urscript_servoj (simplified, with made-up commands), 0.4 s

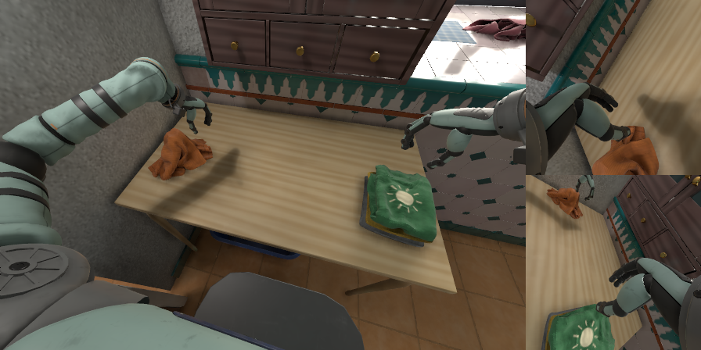R joints 75 86 -50 126 112 -72 42, 437 -197 1090, 0 1 -100, 76 65 0, 41, tips 13 12 104, 17 66 105, 3 66 105. L joints 46 74 -32 100 96 -78 37, 534 343 973, -8 3 -100, -95 30 9, 40, tips 13 -13 105, 18 -65 105, 4 -66 105. Torso joints 253. Base. Head 15 48. Camera 127 21 1369, 55 17 -81, 26 -97 -3
right: servoj([1.3007, 1.5014, -0.8644, 2.2022, 1.9492, -1.2533, 0.7372])
right: rq_move(126)
right: set_thumb([0.013, 0.012, 0.104])
right: set_index([0.017, 0.066, 0.105])
right: set_middle([0.003, 0.066, 0.105])
left: servoj([0.8044, 1.2868, -0.5554, 1.7414, 1.6698, -1.3686, 0.6450])
left: rq_move(129)
left: set_thumb([0.013, -0.013, 0.105])
left: set_index([0.018, -0.065, 0.105])
left: set_middle([0.004, -0.066, 0.105])
set_torso([0.253])
set_base([0.000, 0.000, 0.0000])
set_head([0.2618, 0.8392])

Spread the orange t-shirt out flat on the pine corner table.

right: rq_move(125)
right: set_thumb([0.013, 0.013, 0.104])
left: servoj([0.8125, 1.2569, -0.5442, 1.6590, 1.8351, -1.4182, 0.2959])
left: set_middle([0.004, -0.065, 0.105])
set_base([0.000, 0.000, 0.0001])
